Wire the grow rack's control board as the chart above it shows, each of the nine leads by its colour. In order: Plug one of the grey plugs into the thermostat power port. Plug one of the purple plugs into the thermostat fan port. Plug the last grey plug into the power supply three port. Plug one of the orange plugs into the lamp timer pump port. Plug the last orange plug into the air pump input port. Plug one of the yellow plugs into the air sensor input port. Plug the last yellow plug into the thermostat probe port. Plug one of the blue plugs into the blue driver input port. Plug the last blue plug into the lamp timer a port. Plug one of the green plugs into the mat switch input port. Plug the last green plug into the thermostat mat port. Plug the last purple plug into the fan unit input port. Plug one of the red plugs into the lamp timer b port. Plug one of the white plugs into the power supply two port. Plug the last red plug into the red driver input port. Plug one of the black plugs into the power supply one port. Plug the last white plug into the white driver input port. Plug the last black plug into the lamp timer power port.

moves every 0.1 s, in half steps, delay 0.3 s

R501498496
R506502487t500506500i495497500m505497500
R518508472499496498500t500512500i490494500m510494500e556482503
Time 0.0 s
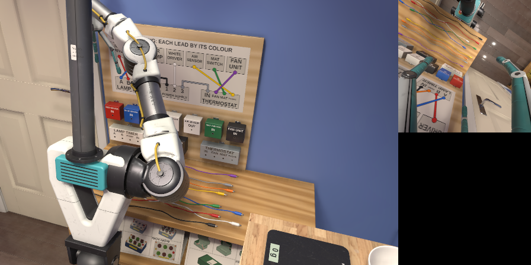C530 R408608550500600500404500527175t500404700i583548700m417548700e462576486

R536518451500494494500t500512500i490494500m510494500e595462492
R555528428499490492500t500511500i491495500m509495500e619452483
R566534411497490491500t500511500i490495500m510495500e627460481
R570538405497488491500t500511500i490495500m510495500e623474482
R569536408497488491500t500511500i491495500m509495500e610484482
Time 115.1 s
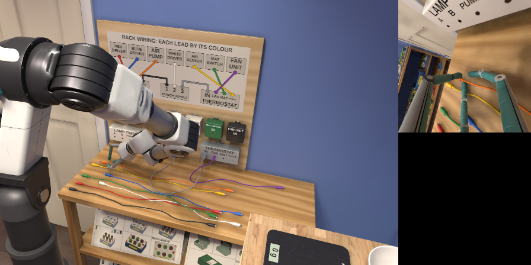C530 R413719550441567546553574459018t500488700i515507699m485507699e494623451

R496500493t500505500i495499500m505499500
R496500493t500506500i495499500m505499500
R497496495t500501499i495499500m505499500
R497494495t500500499i495498500m506498500
R497486497i494498500m506498500
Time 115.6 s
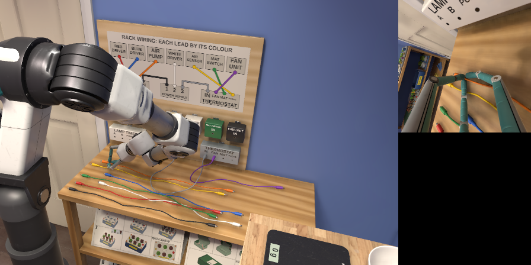C530 R412719550442567546553574459003t500495700i509504699m491504700e494623451

R499478496i494497499m507497499
R503464495i493497499m507497499
R504454493t500502499i495498498m505498498
R505446495t500509497i487494494m513493494
R506450492t500515494i480489490m521489490
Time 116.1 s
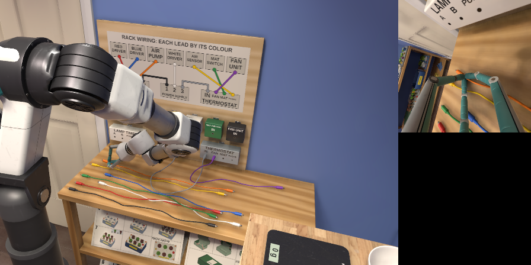C530 R412718549442567546553574459000t500495700i506503701m494503701e496622451

R503464495t500519492i475487488m525487487
Ri476487488
Rt500517493
hold
hold
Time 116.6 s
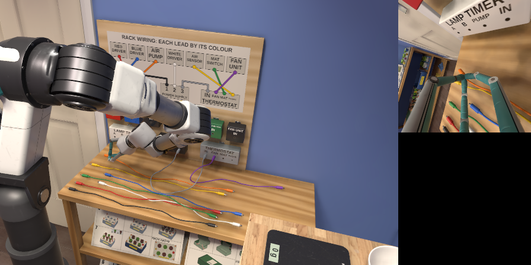C530 R414709548442567546553574459000t500496699i505502700m495502701e503613454

hold
hold
R500488498505508503500t500524489i467482481m533481480
R501478498508516508500t500529486i462478477m539478476
R503470495515530513500i461478476m539478475
R505464495518540516500t500528486
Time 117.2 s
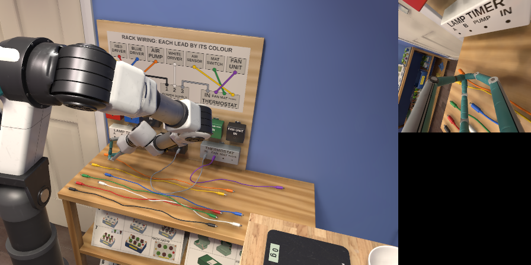C530 R414708548442567546553574459000t500496699i505502700m495502701e503613454

R505464495520546516500m539477475
R505466497518550514500e506526464
R503474495510554508500e495514489
R503482495503556503500e483510508
R503490493498558499500
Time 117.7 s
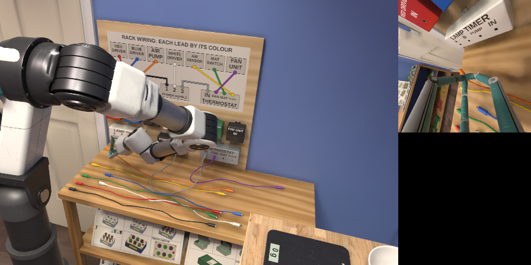C530 R416702549448557564536582457000t500498698i505503700m496503701e507616447

R503494495497558495500
R501494496497558495500
R501496496497556495500
R502500501500554498500
R504502509504552499500
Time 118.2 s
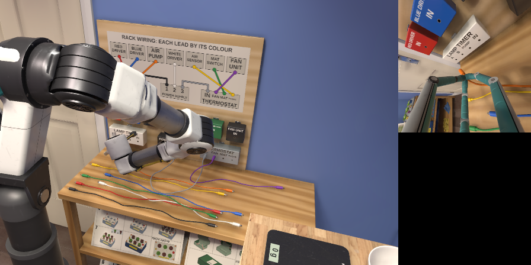C530 R419698550477553582514585449000t500499697i505503700m496503701e503619448

R507510521506546501500
R509516529508538500500
R510520533506530501500
R509520529504520499500
R505510519502512500500
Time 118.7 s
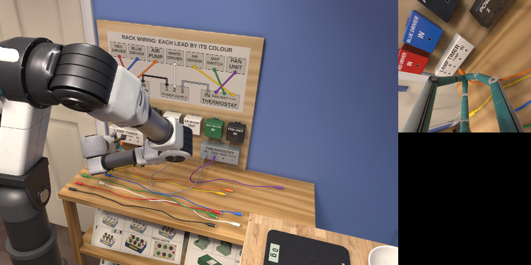C530 R423698551511553584494585447000t500499697i505503700m496503701e488628449

R502502510
hold
hold
hold
R499496506
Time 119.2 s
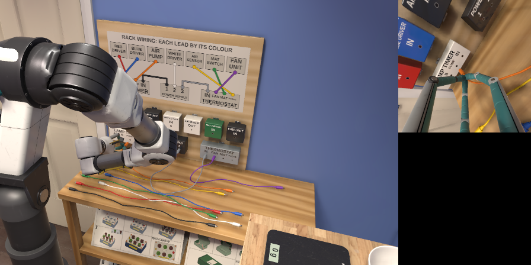C530 R425702557523551583486586451000t500499697i505503700m496503701e479632451

R503494514502498500500
R505494519
R505494521
R504496518
R503496514
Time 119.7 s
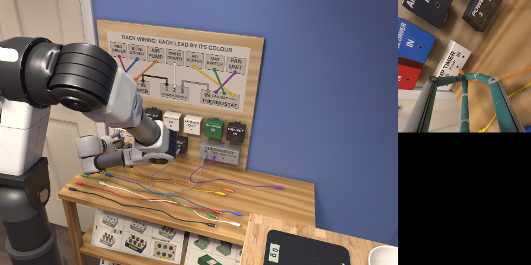C530 R426702558523550583486586451000t500499697i505503700m496503701e478632451

hold
hold
hold
R499498502502500500500
hold
